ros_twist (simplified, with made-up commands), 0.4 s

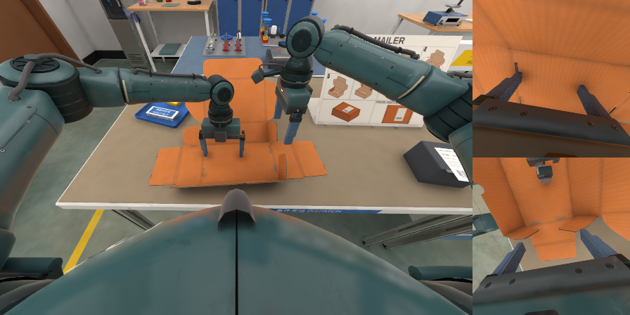R 462 -132 928, -9 0 -100, 99 7 -9, 110. L 456 45 816, -16 0 -99, -2 -100 0, 110. Base. Head 0 52. Camera 103 0 1240, 62 0 -79, 0 -100 0

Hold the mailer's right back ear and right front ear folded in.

right_twist: {linear: {x: 0.023, y: 0.008, z: -0.055}, angular: {x: 0.00, y: 0.04, z: 0.00}}
right_gripper: {position: 0.110}
left_twist: {linear: {x: 0.000, y: 0.000, z: 0.000}, angular: {x: 0.00, y: 0.00, z: 0.00}}
left_gripper: {position: 0.110}
cmd_vel: {linear: {x: 0.000, y: 0.000}, angular: {z: 0.000}}
head: {pan: 0.00, tilt: 0.00}
